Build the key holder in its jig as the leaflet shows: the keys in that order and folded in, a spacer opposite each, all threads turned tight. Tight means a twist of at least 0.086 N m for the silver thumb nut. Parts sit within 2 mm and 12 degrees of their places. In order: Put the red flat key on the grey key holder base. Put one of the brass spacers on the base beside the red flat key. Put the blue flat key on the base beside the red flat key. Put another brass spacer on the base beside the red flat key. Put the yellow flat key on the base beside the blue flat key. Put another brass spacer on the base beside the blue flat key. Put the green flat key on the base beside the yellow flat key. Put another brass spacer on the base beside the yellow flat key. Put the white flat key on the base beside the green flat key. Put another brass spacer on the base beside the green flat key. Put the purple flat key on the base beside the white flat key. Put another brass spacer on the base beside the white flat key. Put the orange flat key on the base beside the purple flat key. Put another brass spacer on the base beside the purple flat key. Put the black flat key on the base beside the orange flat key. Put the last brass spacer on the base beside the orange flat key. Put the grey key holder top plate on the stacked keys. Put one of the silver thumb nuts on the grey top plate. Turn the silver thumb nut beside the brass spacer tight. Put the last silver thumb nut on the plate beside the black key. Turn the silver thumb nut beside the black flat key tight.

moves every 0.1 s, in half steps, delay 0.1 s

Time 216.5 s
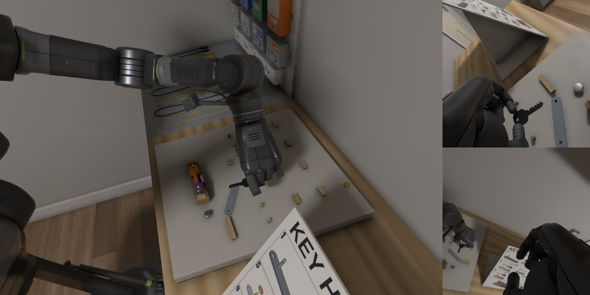C545 R457493313500600499600500500011t518529606i517565608m506544574r490540566l479539560e443472239 L502612335501600501492499600007t517469607i518438608m507455563r490457556l478458551e439575400

L420498500499614502500
L417498501499614502500
L419496502499614502500e529484478
L424496499501610503500e534462487
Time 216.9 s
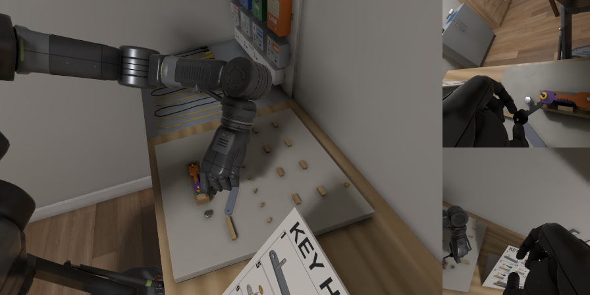C545 R457493312500600499600500500011t518529606i517565608m506544574r490540566l479539560e443472239 L485612336502600500570499571007t517469607i518438608m507455563r490457556l478458551e444572396

L432498500501598503500e537444496
L449498501501574503500e530448500
L465500503501546503500e520464498
L483498500501522503500e510482497
